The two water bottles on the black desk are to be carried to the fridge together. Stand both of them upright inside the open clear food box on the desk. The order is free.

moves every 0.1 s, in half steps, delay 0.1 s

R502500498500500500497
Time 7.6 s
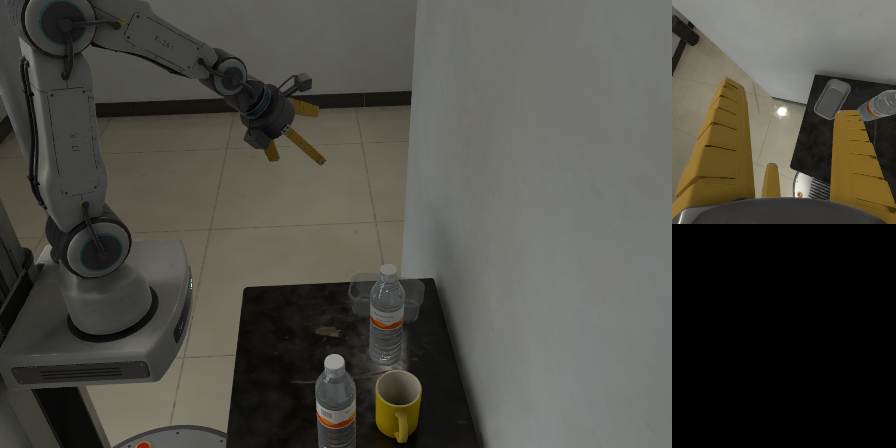C537 R483639501551577539552509415101e407558442

R504502494504508504500
R509504487509520509494
R515508477521540517500
R522514465530562528493
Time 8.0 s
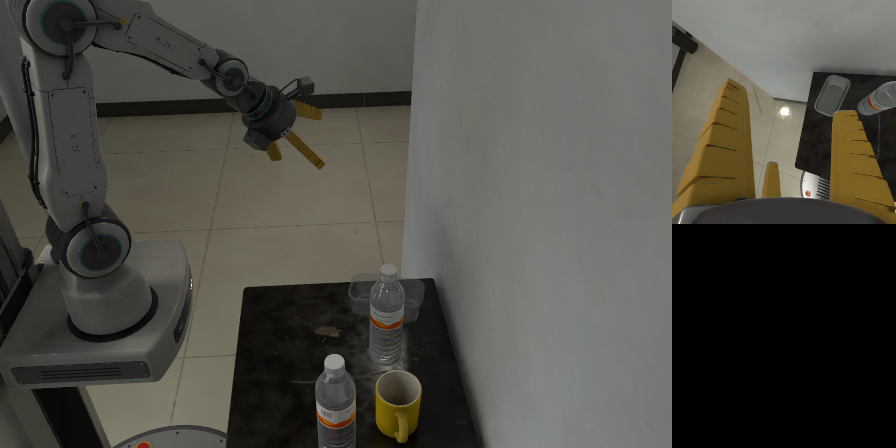C537 R484640499551577538542516411096e407558442

R529520458538576534500
R533522454542584535496
R533522450544588535500
R533520450544588533496
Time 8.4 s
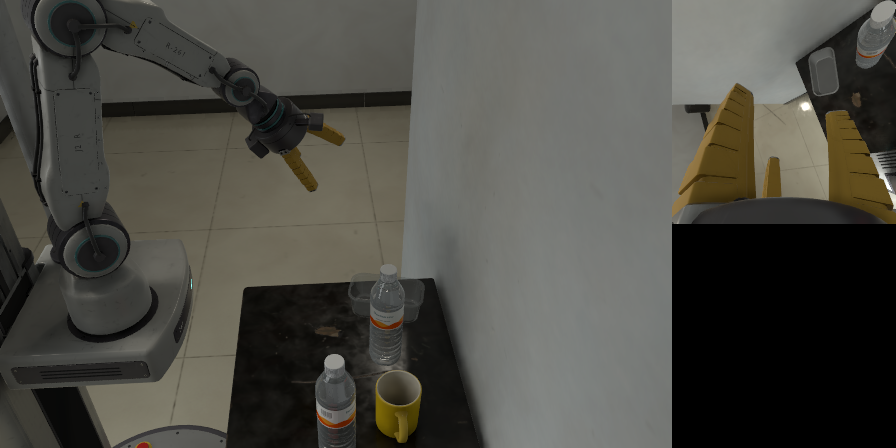C537 R489644491551580531482545413088e410558443

R533522450544588531500
R533524450544590531496
R533524448544592529500
R531524448544592527496
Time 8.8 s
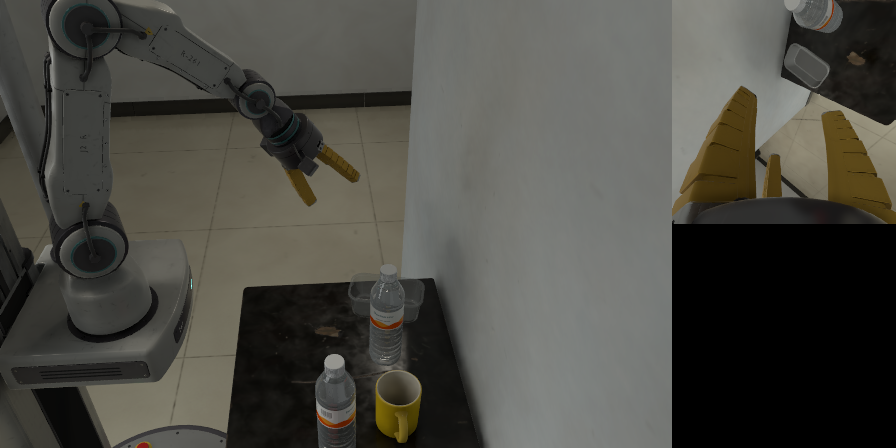C537 R496649482551583524426556462082e415559444

R531522450543590525500
R533522450543592523496
R533524450543592523500
R531526450543594521495
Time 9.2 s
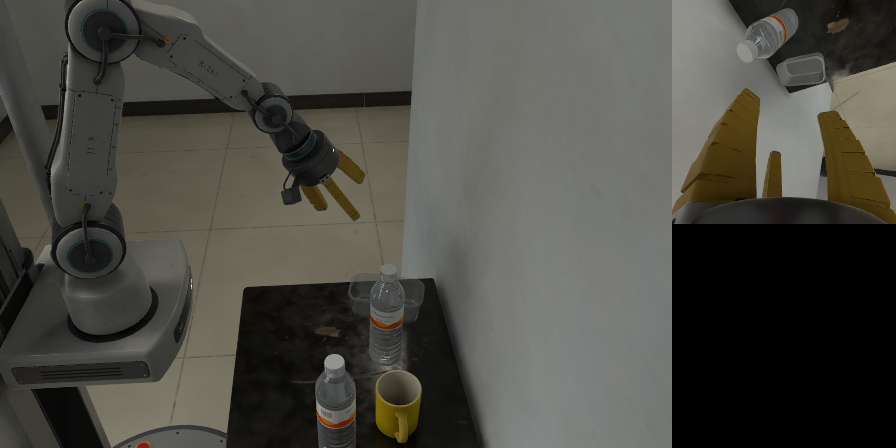C537 R502654472549585517416541535076e422561444

R531526450543594519500
R531526450543594519496
R531524450541594517500
R531526450541594515497
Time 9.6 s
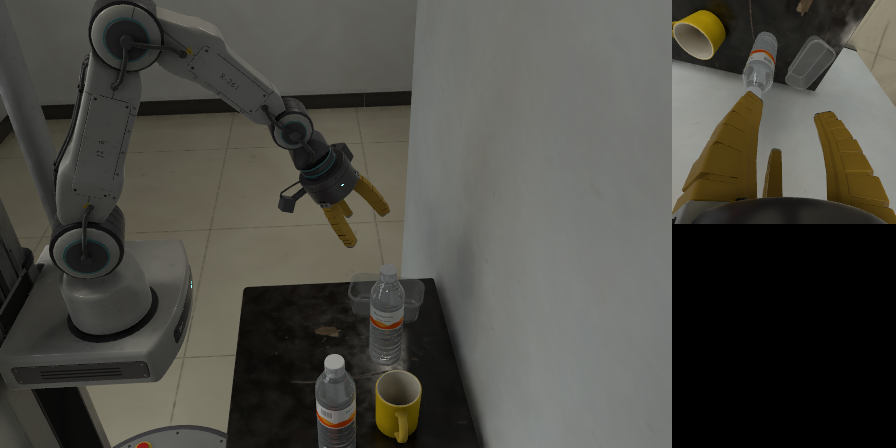C537 R508659462546588511458511590069e429563443

R529524454537590512500
R527522458533580512500
R520518467526562508500
R513512477518544505500
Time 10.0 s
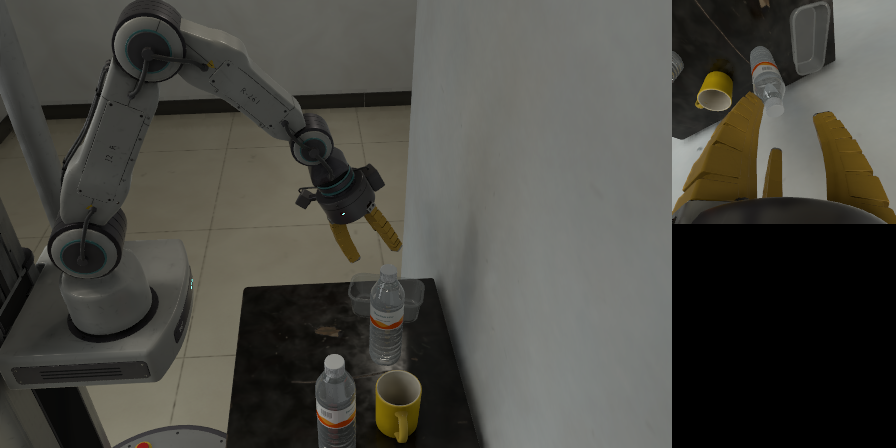C537 R514664453543590507518484597067e437567442

R507506486510524503500
hold
hold
R500498496500500500500
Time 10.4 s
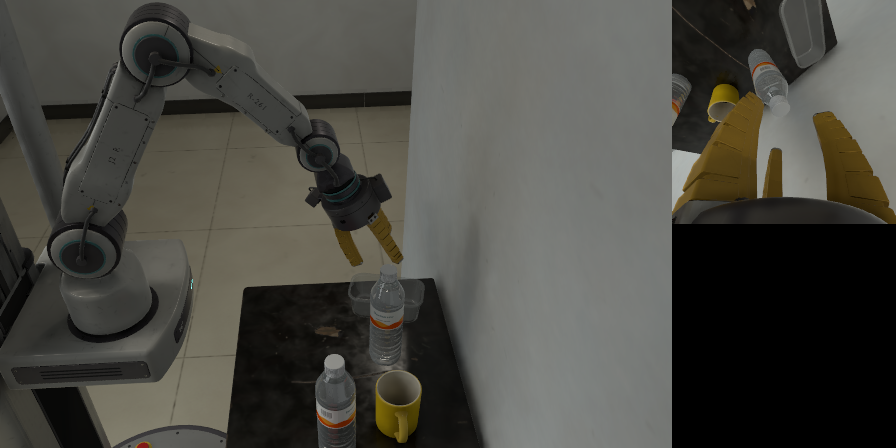C537 R516666451543590506533479592067e439568441

hold
R500500498500500500496
R500508498
R502522498
